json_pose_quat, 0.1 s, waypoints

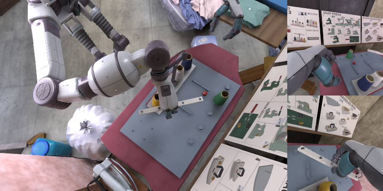R 857 -197 973, 1 -1 -100, 79 -61 1, 14, tips 20 41 153, 34 75 155, 9 76 153. L 812 241 982, 2 -60 -80, -100 -4 0, 54, tips 21 -21 153, 34 -95 154, 9 -95 155. Base. Camera 977 -396 1736, -28 20 -94, 74 67 -8
{"right": {"position": [0.857, -0.197, 0.973], "rotation": [0.007, 0.899, 0.439, 0.001], "gripper": 0.014, "thumb": [0.020, 0.041, 0.153], "index": [0.034, 0.075, 0.155], "middle": [0.009, 0.076, 0.153]}, "left": {"position": [0.812, 0.241, 0.982], "rotation": [0.218, 0.685, -0.657, 0.226], "gripper": 0.054, "thumb": [0.021, -0.021, 0.153], "index": [0.034, -0.095, 0.154], "middle": [0.009, -0.095, 0.155]}, "base": [0.000, 0.000, 0.000]}

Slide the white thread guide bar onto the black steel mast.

{"right": {"position": [0.826, -0.145, 1.031], "rotation": [0.001, 0.819, 0.574, -0.002], "gripper": 0.000, "thumb": [0.024, 0.065, 0.145], "index": [0.032, 0.063, 0.150], "middle": [0.008, 0.069, 0.150]}, "left": {"position": [0.811, 0.240, 0.982]}}
